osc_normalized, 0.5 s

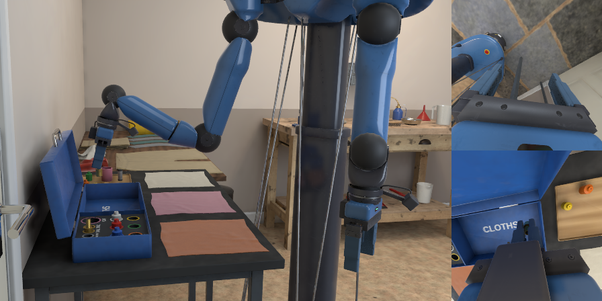R 369 -558 135, 18 -17 -97, -68 -74 0, 11. L 430 320 72, 0 0 -100, 100 0 0, 94. Base. Camera 1352 588 455, -82 -54 -18, -56 83 3

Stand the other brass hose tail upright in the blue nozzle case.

[0.484, 0.530, -0.004, -0.008, 0.006, -0.002, 0.83, 0.000, 0.000, 0.000, 0.000, 0.000, 0.000, -1.00, 0.000, 0.000, 0.000]
